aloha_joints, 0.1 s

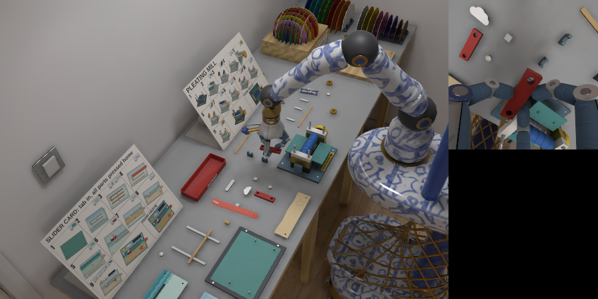R joints -39 33 -19 106 16 43 90, 474 185 119, 1 0 -100, 19 -98 0, 26, tips 0 -22 133, 18 10 132, -18 10 132. Torso joints 580. Base. Camera -43 1120 1290, 42 -54 -73, -84 -53 -9
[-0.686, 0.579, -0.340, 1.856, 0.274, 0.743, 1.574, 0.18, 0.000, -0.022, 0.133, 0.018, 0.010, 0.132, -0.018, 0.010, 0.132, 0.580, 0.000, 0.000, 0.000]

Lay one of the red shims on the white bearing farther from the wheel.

[-0.745, 0.418, -0.407, 2.037, 0.235, 0.741, 1.669, 0.08, 0.000, -0.018, 0.131, 0.016, 0.007, 0.130, -0.017, 0.007, 0.130, 0.580, 0.000, 0.000, 0.000]
